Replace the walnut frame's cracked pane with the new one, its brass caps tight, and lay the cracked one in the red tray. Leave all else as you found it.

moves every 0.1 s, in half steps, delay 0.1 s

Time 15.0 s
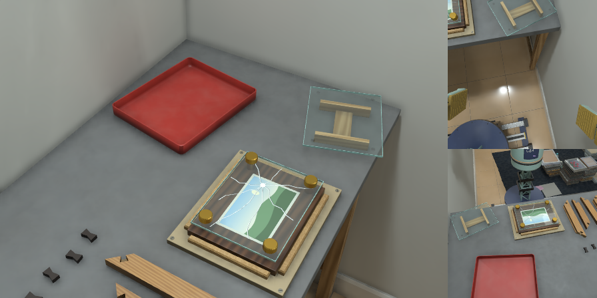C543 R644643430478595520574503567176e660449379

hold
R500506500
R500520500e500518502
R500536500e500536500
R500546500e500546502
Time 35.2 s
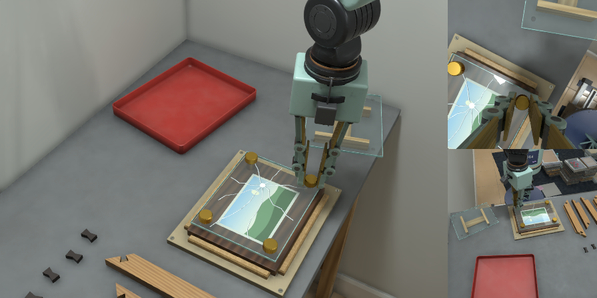C543 R547683433500600500600500498024e581492394

R500500500500454500500
R500500500500484500500
hold
hold
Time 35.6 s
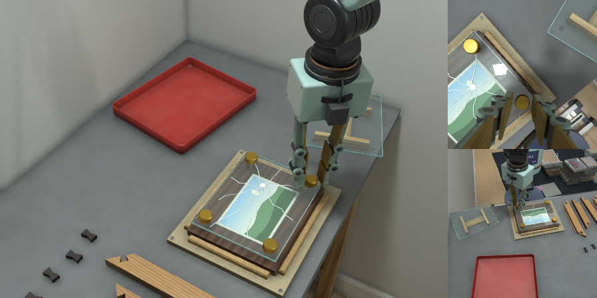C543 R547683433500600500598500520034e581492394

hold
R500500500500534500500
R500500500500568500500
R500500500500584500500
R500500500500584500500
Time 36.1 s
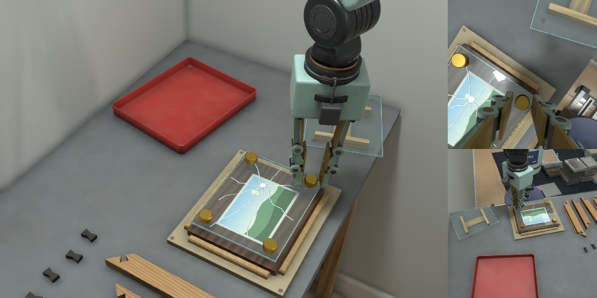C543 R547682433500600500599500487034e581492394

R500500500500582500500
R500500500500582500500
R500500500500582500500
R500500500500582500500
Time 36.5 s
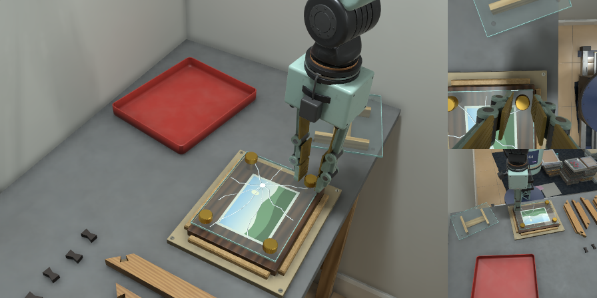C543 R547682433500600500568500426034e581492394

R500500500500582500500
R500500498500582500500
R500500498500582500500
R500500500500582500500
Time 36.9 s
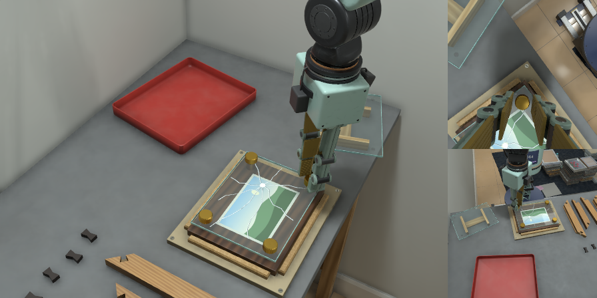C543 R547682433500600500513500401034e581492394

R500500502500582500500
R500500500500580500500
R500500500500582500500
R500500500500582500500
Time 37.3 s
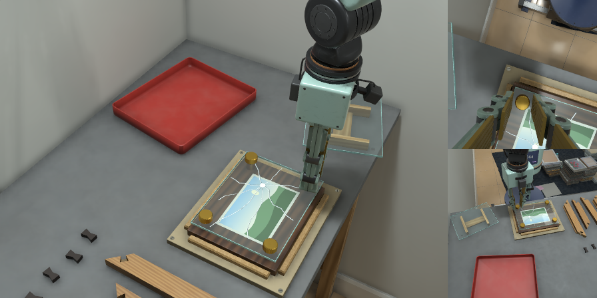C543 R547682433500600500460500408034e581492394

R500500500500582500500
R500500500500582500500
R500500500500582500500
R500500500500582500500
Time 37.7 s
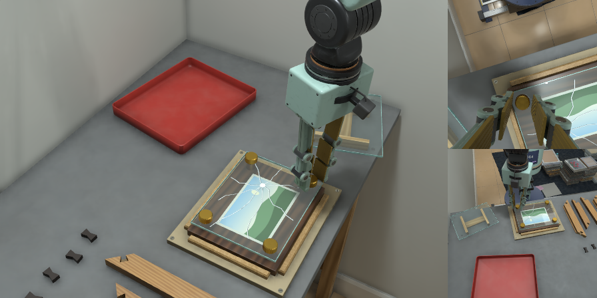C543 R547682433500600500414500448034e581492394

R500500500500582500500
R500500500500582500500
R500500500500580500500
R500500500500580500500
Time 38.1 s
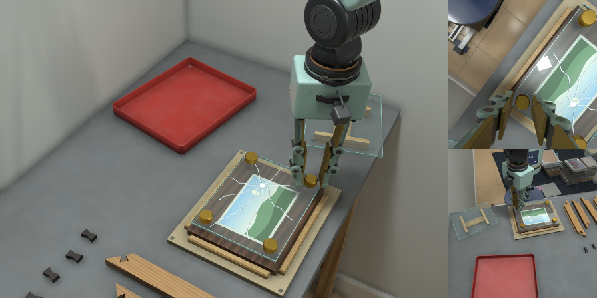C543 R547682433500600500401500515034e581492394

R500500500500582500500
R500500500500582500500
R500500500500582500500
R500500500500582500500
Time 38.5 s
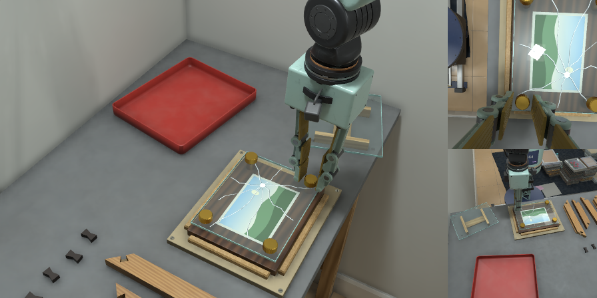C543 R547682433500600500428500569034e581492394

R500500500500582500500
R500500500500582500500
R500500500500582500500
R500500500500580500500
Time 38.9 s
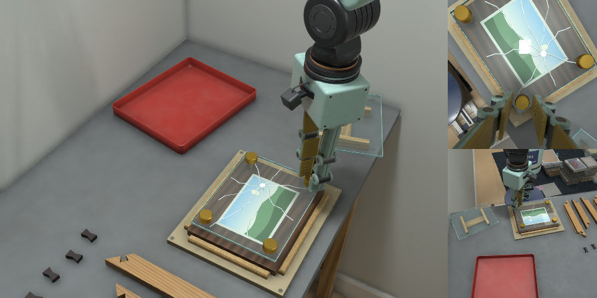C543 R547682433500600500481500598034e581492394

R500500500500580500500
R500500500500576500466
R500500500500548500500
hold
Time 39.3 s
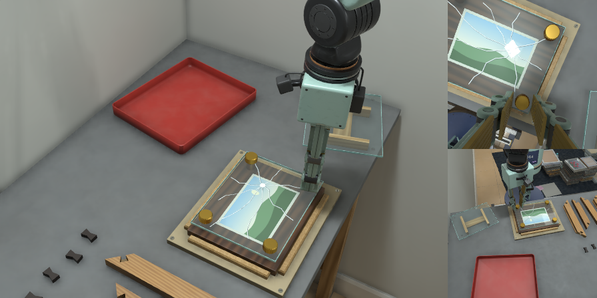C543 R547682433500600500532500595034e581492394

hold
R500500500500500500500
hold
hold
